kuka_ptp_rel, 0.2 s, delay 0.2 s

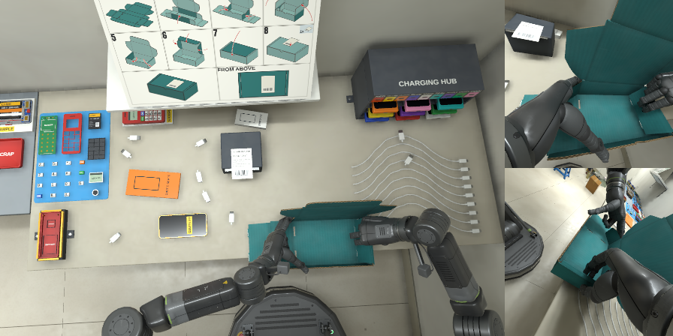R joints 43 41 -29 98 84 -92 -53, 444 -203 866, 0 -2 -100, 2 100 -2, 18, tips 15 30 124, 23 63 124, 6 63 124, -10 41 61, -21 39 55. L joints 66 42 -86 119 31 -46 119, 440 -14 872, -5 -77 -63, -97 -10 20, 96, tips 16 28 116, 24 -135 106, 2 -130 119, -9 -33 67, -20 -34 63. Torso joints 267. Base. Camera 421 124 1984, 22 -1 -98, -6 -100 0

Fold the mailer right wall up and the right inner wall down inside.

R: GRIP(18.6)
R: SET_thumb({thumb_x -0.4, thumb_y -1.3, thumb_z 0.5})
R: SET_index({index_x 0.8, index_y 1.0, index_z 0.1})
R: SET_ring({ring_x 0.1, ring_y -0.6, ring_z 1.8})
L: GRIP(95.6)
